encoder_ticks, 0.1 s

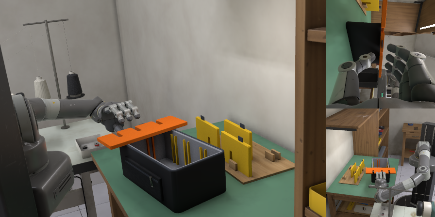R joints -35 99 -76 64 -45 138 54, 531 -151 127, -75 -66 0, 0 0 100, 29, tips 0 -27 176, 30 25 178, 0 25 178, -30 25 178. Torso joints 721. Base. Camera -679 -479 559, 94 16 -30, 14 -99 -10
1649,3174,1180,2776,1536,3617,2667,29,0,-27,176,30,25,178,0,25,178,-30,25,178,721,0,0,2048

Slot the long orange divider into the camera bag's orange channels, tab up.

1647,3173,1179,2782,1542,3610,2671,30,0,-27,176,30,26,178,0,25,178,-30,25,178,721,0,0,2048
